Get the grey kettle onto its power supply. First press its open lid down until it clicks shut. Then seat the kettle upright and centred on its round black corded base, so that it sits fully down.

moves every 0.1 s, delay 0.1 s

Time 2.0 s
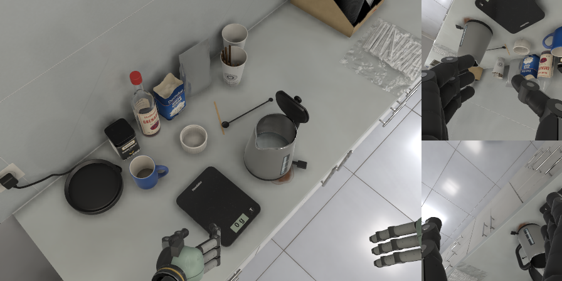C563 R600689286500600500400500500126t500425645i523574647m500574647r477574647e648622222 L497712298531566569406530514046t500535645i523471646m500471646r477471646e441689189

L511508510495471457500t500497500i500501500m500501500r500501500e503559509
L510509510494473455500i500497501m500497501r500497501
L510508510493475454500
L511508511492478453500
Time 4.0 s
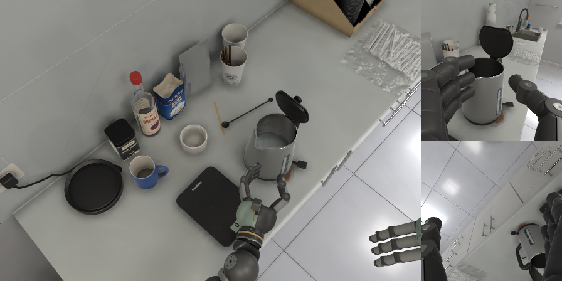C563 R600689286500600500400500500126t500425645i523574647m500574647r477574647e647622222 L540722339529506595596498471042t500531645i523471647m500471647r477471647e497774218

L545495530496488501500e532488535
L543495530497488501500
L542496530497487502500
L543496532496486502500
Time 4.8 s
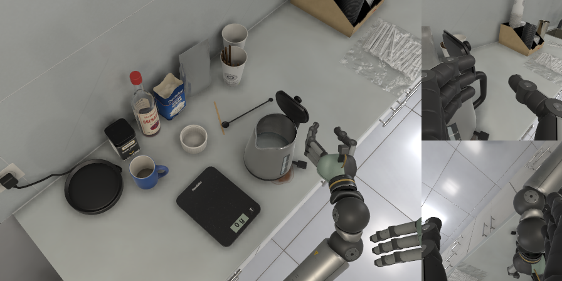C563 R600689286500600500400500500126t500425645i523574647m500574647r477574647e647622222 L578719368493518598600499508042t500531645i523471647m500471647r477471647e529752253

L518495513498494500500
L509497507499496500500
hold
hold
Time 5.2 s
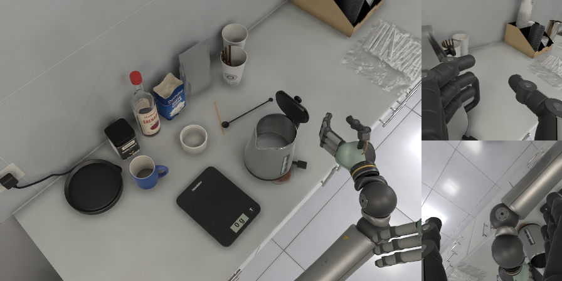C563 R600689285500600500400500500126t500425645i523574647m500574647r477574647e648622222 L585718373484521597599500516042t500531645i523471647m500471647r477471647e542740259

L499499499
hold
L499499505
L498500515
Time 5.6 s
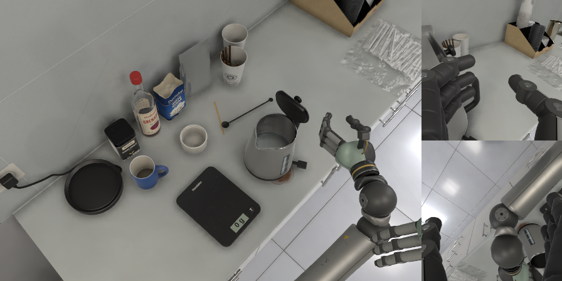C563 R600689286500600500400500500126t500425645i523574647m500574647r477574647e648622222 L585718374484520597599500516042t500531645i523471647m500471647r477471647e543739259

L496500524
L495501530
L494501533
L492501534499500500500
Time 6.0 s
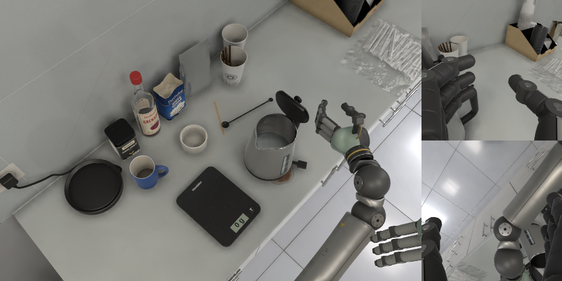C563 R600689286500600500400500500126t500425645i523574647m500574647r477574647e648622222 L584719385484521597599500517042t500531645i523471647m500471647r477471647e547735260

L484501520498498500500
L476500501497496499500e490497504
L471500488496495498500
L472500482496495498500
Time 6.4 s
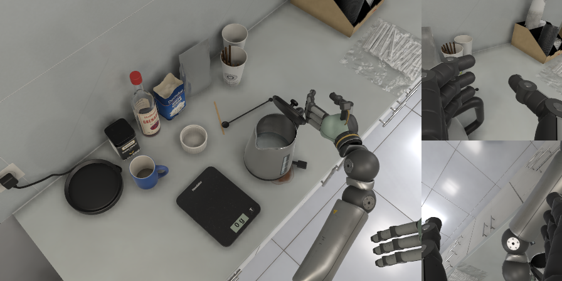C563 R601689286500600500400500500126t500425645i523574647m500574647r477574647e648622222 L576720392480524595598500521042t500531645i523471647m500471647r477471647e548729262

L475502480495494499500
L477503480495494499500
L478505481496494499500
L478508482496494499500
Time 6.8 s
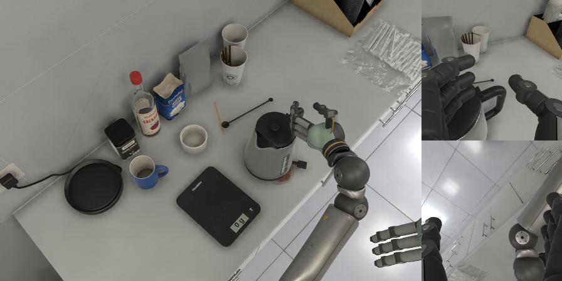C563 R600689286500600500400500500126t500425645i523574647m500574647r477574647e647622222 L565722384473531591596499529042t500531645i523471647m500471647r477471647e541734262

L482511485496495499500
L486514488497496499500
L491514491498497500500
L496513495e496504499
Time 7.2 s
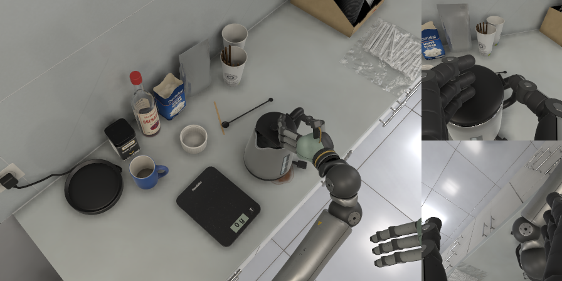C563 R600689286500600500400500500126t500425645i523574647m500574647r477574647e647622222 L557728378468536587594500535042t500531645i523471647m500471647r477471647e536738261

L498512497499499500500
L498511498
L499511498
L499515498
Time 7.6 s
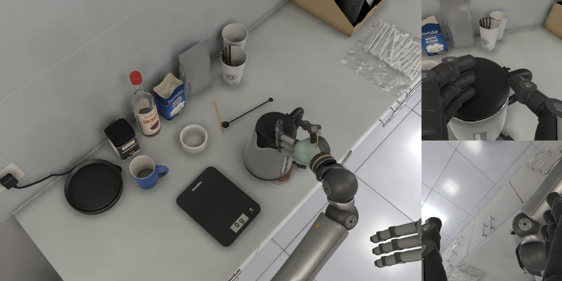C563 R600689285500600500400500500126t500425645i523574647m500574647r477574647e647622222 L557731377467536587593500536042t500531645i523471647m500471647r477471646e534739260

L499518499
L499520500
L499522500
Lr500499501
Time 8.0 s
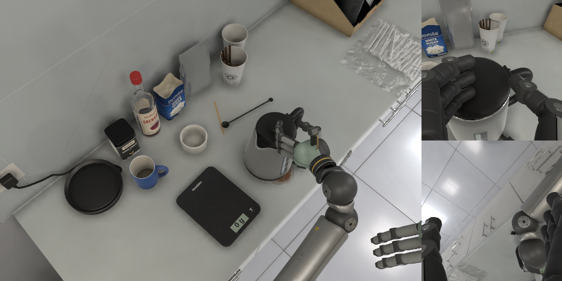C563 R600689285500600501400500500126t500425645i523574647m500574647r477574647e647622222 L557732377466534588594501535042t500531645i523471647m500471647r477471646e534741260

hold
hold
L498511499t500503501i500497500m500497500r500496502
L498499499t500506501i500493500m500493500r500491502
L500483500t500510500i500490500m500490500r500486501
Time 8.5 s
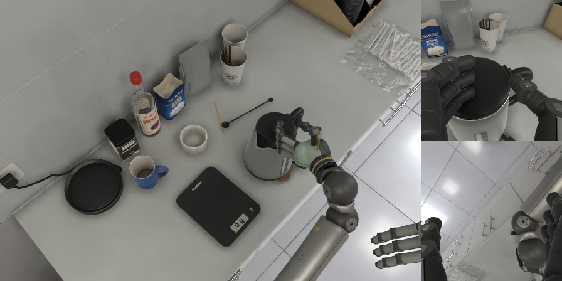C563 R600689285500600501400500500126t500425645i523574647m500574647r477574647e647622222 L557732377466535587594503535043t500531645i523471647m500471647r477471646e534740260

L503467501501501497500t500512500i500489500m500489500r500480501
L513459502505504499500t500513500i500488500m500488500r500485499e504486506
L524462504508508501500t500513500i500488500m500488500r500490499e507491504
L533471509510511502500t500513500i500488500m500488500r500492499e513498499
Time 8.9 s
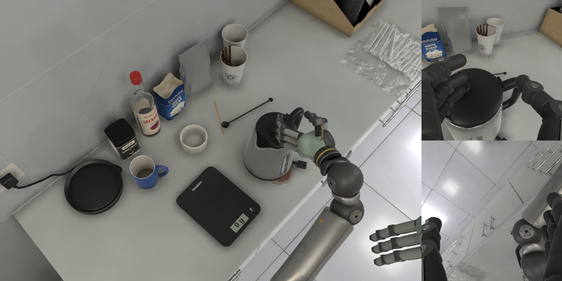C563 R600689286500600500400500500126t500425645i523574647m500574647r477574647e647622222 L559722379469535588594500533065t500542645i523459647m500459647r477454647e535735262

L538480513511512502500t500513500i500488500m500488500r500492500e516502497
L538487513511512502500t500513500i500488500m500488500r500490500e514503497
L536487511510512502500t500514500i500488500m500488500r500489500e512501498
L530488509509510501500t500513500i500488500m500488500r500488500e510499499
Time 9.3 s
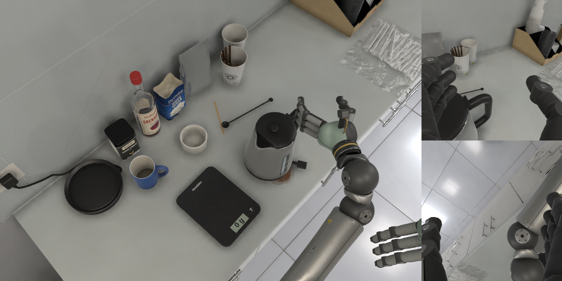C563 R600689285500600500400500500126t500425645i523574647m500574647r477574647e647622222 L573712383481522596598499519090t500554645i523447647m500447647r477446647e541735262

L524490507508508501500t500512500i500488500m500488500r500488500e508498499
L518493505506507501500t500509500i500490500m500490500r500491500e505498500
L514494504504505501500t500506500r500494500
L507497502503503500500t500505500i500497500m500497500
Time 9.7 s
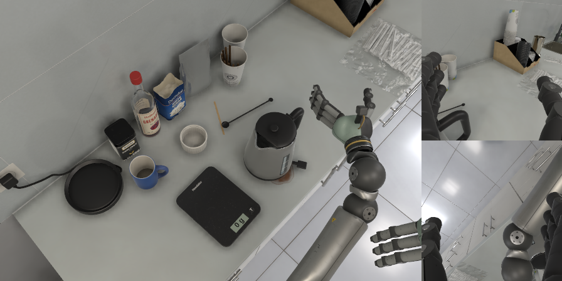C563 R600689285500600500400500500126t500425645i523574647m500574647r477574647e647622222 L587708388495509599600500505123t500570646i523430647m500430647r477430647e544734261

hold
L498499498500500500500
hold
hold
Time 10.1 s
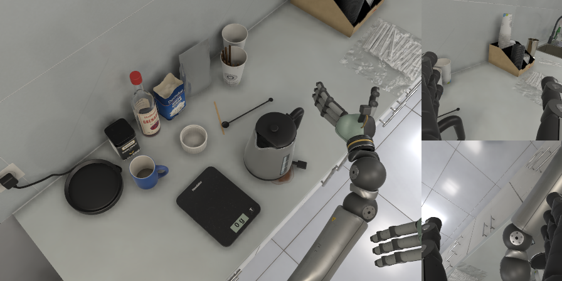C563 R600689286500600500400500500126t500425645i523574647m500574647r477574647e647622222 L589707389498507600600500502126t500575645i523427647m500427647r477427647e545734261

hold
hold
L499499498
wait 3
R500501499
R500504499e499506502 L500503498e500503500
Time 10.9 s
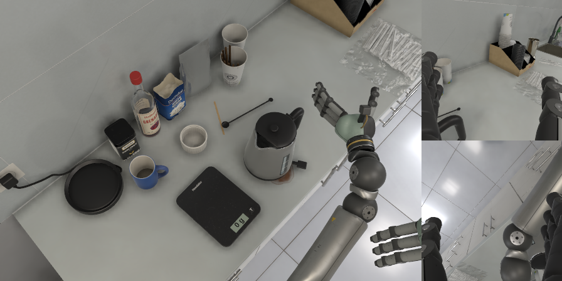C563 R600689286500600500400500500126t500425645i523574647m500574647r477574647e647622222 L589707388498507600600500502126t500575646i523427647m500427647r477427647e545734261

R500509498e498511502 L500509498e500509500
R500515498e498517501 L499514499e501515500
R499519499e498521502 L499518499e501518500
R499523499e500523504 L500522498e501521500
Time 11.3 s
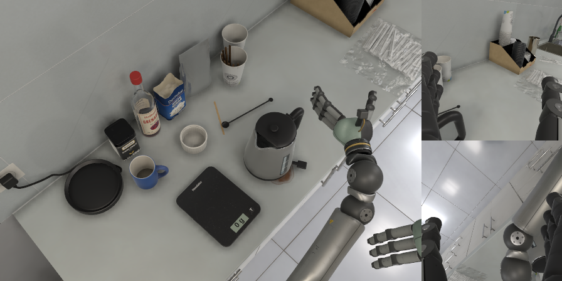C563 R600694286500600500400500500126t500425645i523574647m500574647r477574647e648626222 L589712388498507600600500502126t500575646i523427647m500427647r477427647e544738261

R500525499e502523505 L500525498e501522499
R500523498e501522503 L500522499e501521500
R500521498e499522503 L499520499e501520500
R500520498e499522503 L499519498e501520500
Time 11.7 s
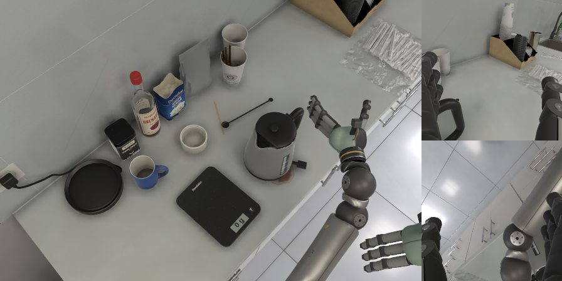C563 R600705286500600500400500500126t500425645i523574647m500574647r477574647e649636223 L589723388498507600600500502126t500575646i523427647m500427647r477427647e544748261

R500519499e498521502 L500519498e501519500
R499519499e498521502 L500519499e501519500
R499519499e497521501 L499518499e501519500
R500520499e498521502 L499519499e501519500
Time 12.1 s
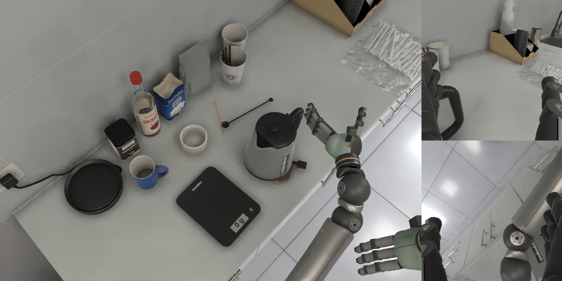C563 R600714286500600500400500500126t500425645i523574647m500574647r477574647e649645223 L589732388498507600600500502126t500575646i523427647m500427647r477427647e544757261

R500519499e498521502 L500518498e501519500
R500519499e499521502 L500519498e501519500
R500519498e498521501 L500519499e501519500
R500519498e498521501 L499519499e501519501
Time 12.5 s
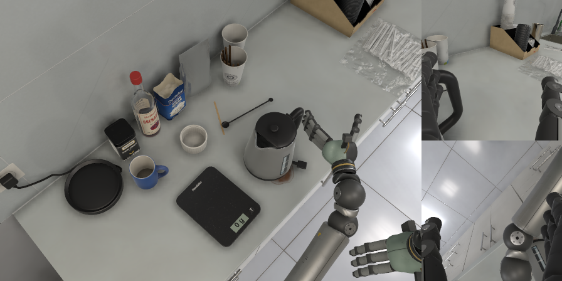C563 R600723286500600500400500500126t500425645i523574647m500574647r477574647e649654223 L589741388498507600600500502126t500575646i523427647m500427647r477427647e544766261

R499519499e498521502 L499518499e501519500
R499519499e498521502 L499518499e501519500
R500519499e498521502 L500519499e501519500
R500519499e498521502 L500519498e501519500
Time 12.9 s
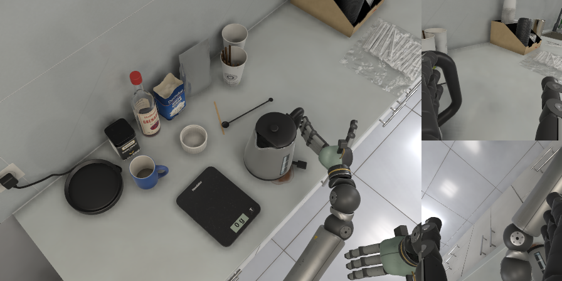C563 R600732286500600500400500500126t500425645i523574647m500574647r477574647e649662223 L588749388498507600600500502126t500575646i523427647m500427647r477427647e544775261

R500518499e498520502 L500518498e501518500
R500518498e499520502 L500518499e501518500
R500518498e498520501 L499517499e501518501
R500515499e495519499 L499514499e501517501
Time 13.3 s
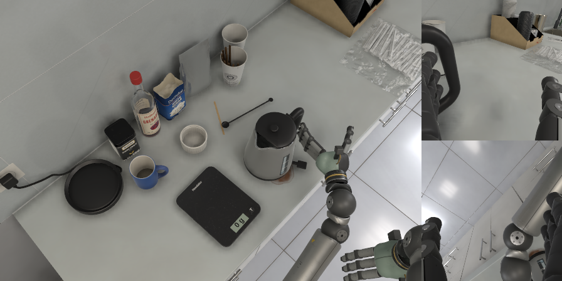C563 R600740285500600500400500500126t500425645i523574647m500574647r477574647e649671223 L589758388498507600600500502126t500575646i523427647m500427647r477427647e544783261

R499510499e494516498 L499510499e501513502
R499505499e496509500 L500504499e501506501
hold
hold
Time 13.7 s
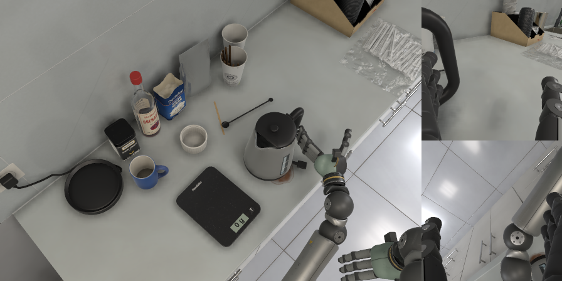C563 R600744286500600500400500500126t500425645i523574647m500574647r477574647e647677222 L589762388498507600600500502126t500575646i523427647m500427647r477427647e544789261

hold
hold
L499499499
L495499504
L491500511500501500500
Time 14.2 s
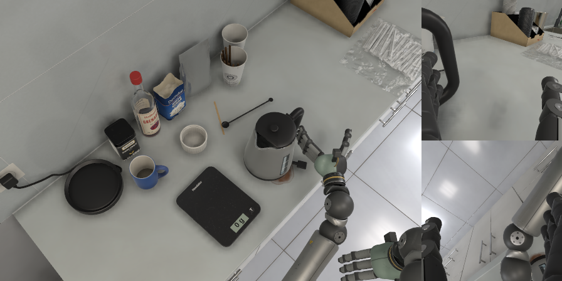C563 R600744286500600500400500500126t500425645i523574647m500574647r477574647e647677222 L589762388498507600600500502126t500575646i523427647m500427647r477427647e545789261

L488500516
L487500519
L487501520
L487500520
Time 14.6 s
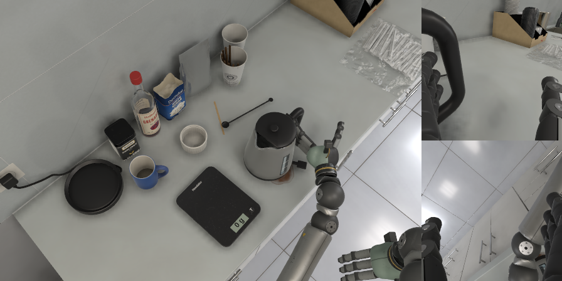C563 R600744286500600500400500500126t500425645i523574647m500574647r477574647e647677222 L583762397499507600600500501126t500575646i523427647m500427647r477427647e544785263

L489500519
L490500518
L493500514
L495500509
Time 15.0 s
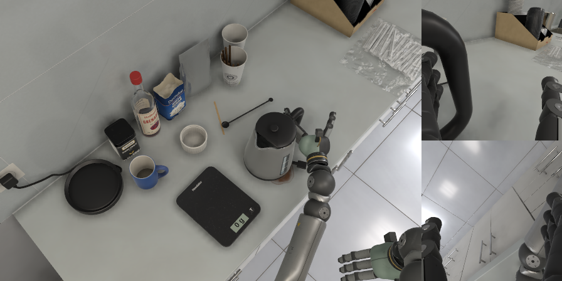C563 R600744286500600500400500500126t500425645i523574647m500574647r477574647e647677222 L579763406499507600600500501126t500575646i523427647m500427647r477427647e547776265

L498499504
hold
hold
hold
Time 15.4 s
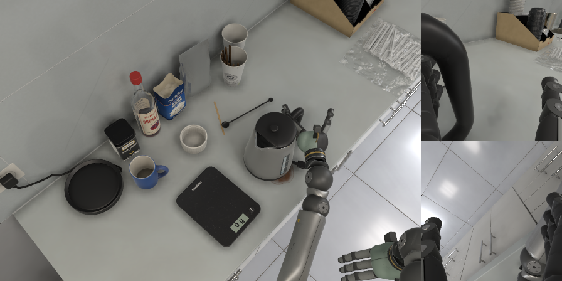C563 R600744286500600500400500500126t500425645i523574647m500574647r477574647e647677222 L578763408499507600600500501126t500575646i523427647m500427647r477427647e549771266

hold
hold
L499499497
hold
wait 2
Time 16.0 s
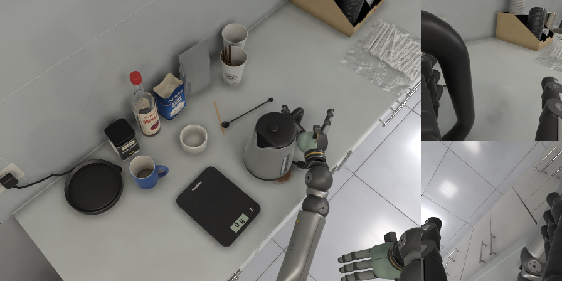C563 R600744286500600500400500500126t500425645i523574647m500574647r477574647e647677222 L578763408499507600600500501126t500575646i523427647m500427647r477427647e548772266

Lt500497500i500503500m500503500r500503500
Lt500493500i500506500m500506500r500507500
Lt500491500i500509500m500509500r500510500
Lt500490499i500510499m500510499r500510499
Lt500492499i500510500m500510500r500510500
Lt500493499i500510500m500510500r500510500
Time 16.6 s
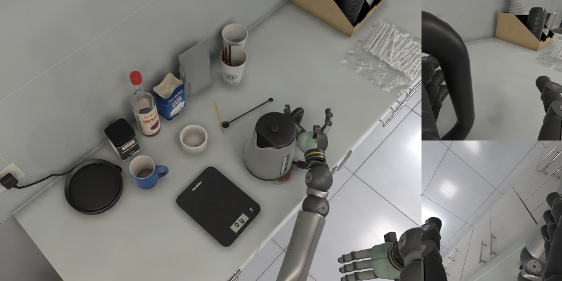C563 R600744286500600500400500500126t500425645i523574647m500574647r477574647e647677222 L578763408499507600600500501112t500566646i523436647m500436647r477437647e548771266

Lt500494499i500510500m500510500r500511500
Lt500494500i500511500m500511500r500511500
Lt500493500i500511500m500511500r500511500
Lt500492500i500511500m500511500r500511500
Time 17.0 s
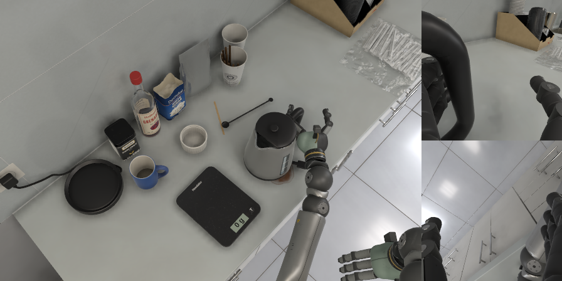C563 R600744286500600500400500500126t500425645i523574647m500574647r477574647e647677222 L578763408499507600600500501093t500559645i523448647m500448647r477450647e548771266

Lt500491500i500511500m500511500r500512500
Lt500491500i500511500m500511500r500512500
Lt500490500i500512500m500512500r500512500
Lt500490500i500500499m500512500r500512500
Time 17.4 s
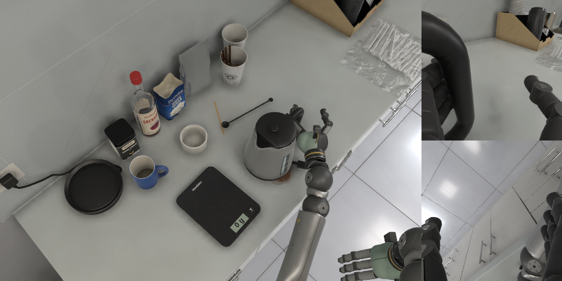C563 R600744286500600500400500500126t500425645i523574647m500574647r477574647e647677222 L578763408499507600600500501072t500550645i523461647m500461647r477463647e548771266

Lt500490500i500497500m500500499r500498500
Lt500490500
Lt500489500
Lt500489500i500499500m500498500
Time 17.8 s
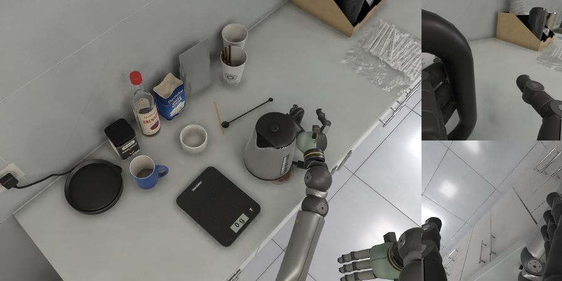C563 R600744286500600500400500500126t500425645i523574647m500574647r477574647e647677222 L578763408499507600600500501056t500540645i523461647m500466647r477466647e548772266

Lt500488500
Lt500487500
L500499497t500487500
Lt500496499i500503500m500503500r500503500
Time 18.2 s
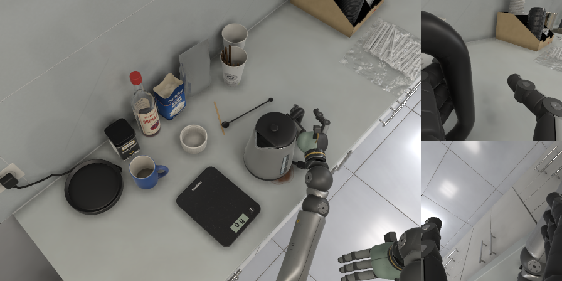C563 R600744286500600500400500500126t500425645i523574647m500574647r477574647e647677222 L578763408499507600600500501046t500528646i523461647m500463646r477464647e548771266

Lt500489495i500509499m500509499r500509499
Lt500480490i500515498m500515498r500515497
Lt500473486i500518497m500518497r500518496
Lt500480489i500514497m500514497
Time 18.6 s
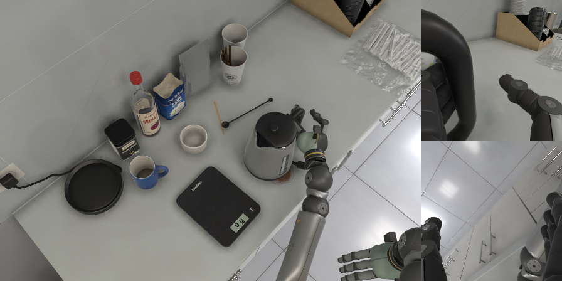C563 R600744286500600500400500500126t500425645i523574647m500574647r477574647e647677222 L578763408499507600600500501028t500515642i523467646m500469646r477470646e548772266

Lt500484493i500514497m500515497r500515497
L502499498t500490497i500512497m500513497r500513497
Lt500493499i500510498m500511498r500511498
L502498498t500494500i500507499m500510498r500509499
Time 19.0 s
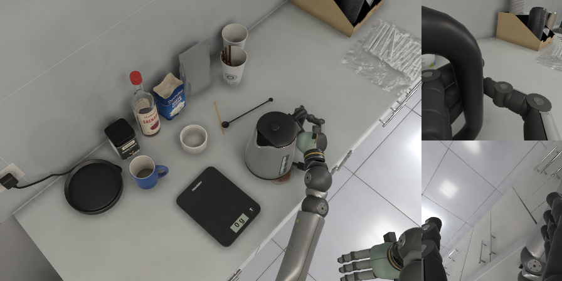C563 R600744286500600500400500500126t500425645i523574647m500574647r477574647e647677222 L577763408499507600600500501000t500494632i523484643m500484643r477485643e548772266

R500499498 Lt500498501i500503500m500508498r500505500
Lt500524511i500497504m500501502r500496504
Li500495505m500501502r500494505
Lr500493504
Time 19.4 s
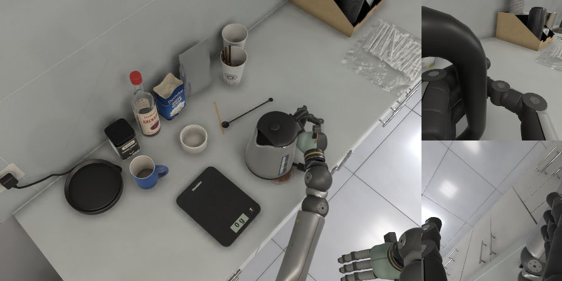C563 R600744286500600500400500500126t500425645i523574647m500574647r477574647e648677222 L578763408499507600600500501000t500495636i523488643m500484645r477489644e548772266

Lr500496503
Lt500505502r500499501
L499499498i500501500r500501499
R500500499 Lr500502499
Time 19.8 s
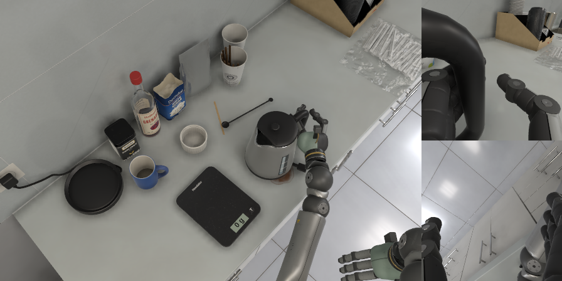C563 R600744286500600500400500500126t500425645i523574647m500574647r477574647e648677222 L578763408499507600600500501014t500517645i523484647m500485647r477484647e548772266

Lr500502499
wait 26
L500498497
L500498496
L499499496
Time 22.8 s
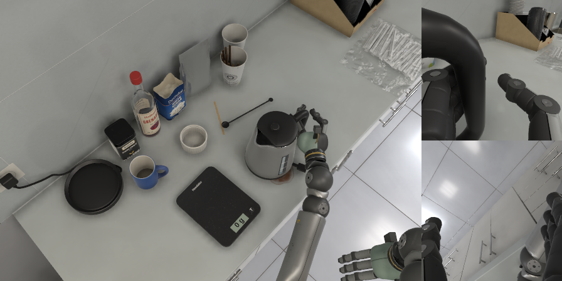C563 R600744286500600500400500500126t500425645i523574647m500574647r477574647e648677222 L578763408499507600600500501014t500517645i523485647m500485647r477485647e548772266

L499499496
L500498495
L500498493
L500499488
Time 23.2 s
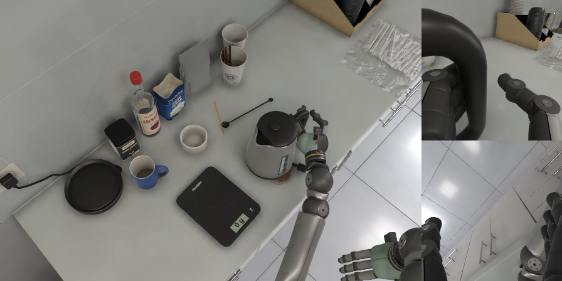C563 R600744286500600500400500500126t500425645i523574647m500574647r477574647e648677222 L578763406499507600600500501015t500517645i523484647m500485647r477485647e547774266

L499499483i500501499e487521497
L499499479
L499498475r500501499
L497498473r500502499
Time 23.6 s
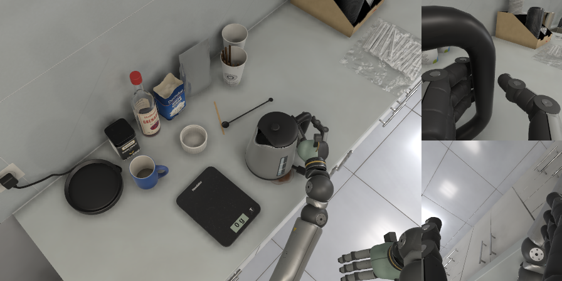C563 R600744286500600500400500500126t500425645i523574647m500574647r477574647e648677222 L578763400499507600600500501015t500517645i523485646m500484647r477484647e542783264

L493498473
L490499474500500500500r500500499
L488499475500501500500r500498499
L487499476500502500500r500496500e480519491
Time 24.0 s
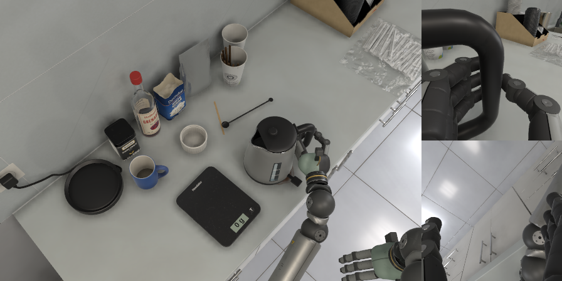C563 R601744286500600500400500500126t500425645i523574647m500574647r477574647e648677222 L577762388500507600600500500015t500517645i523485646m500485647r477489646e537794261

R499499499 L487499479500502500500r500494500
L488500484r500493501
L490500490501501500500r500492501
Lr500492502
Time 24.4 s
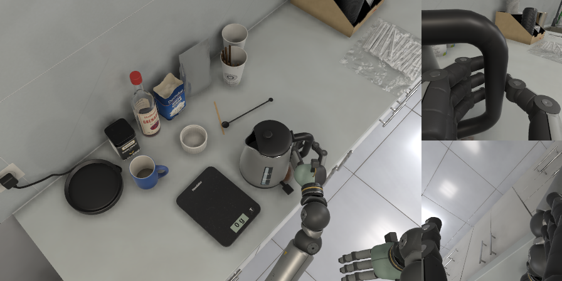C563 R601744286500600500400500500126t500425645i523574647m500574647r477574647e647677222 L574762380502506600600500498015t500518645i523485646m500485647r477489645e530801257

Lr500491502
Lt500498499
Lt500499499
R499499499 L496500500t500499500
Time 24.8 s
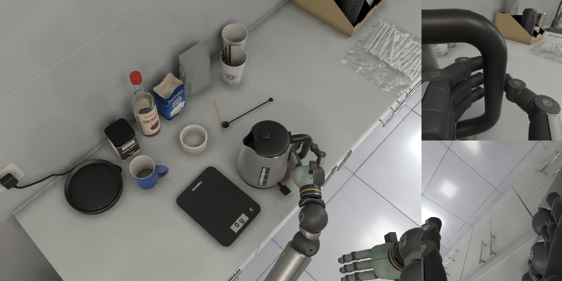C563 R600744286500600500400500500126t500425645i523574647m500574647r477574647e647677222 L573762380503506600600500497014t500517645i523485646m500485647r477484647e529802256

hold
hold
hold
L497499500500500500500
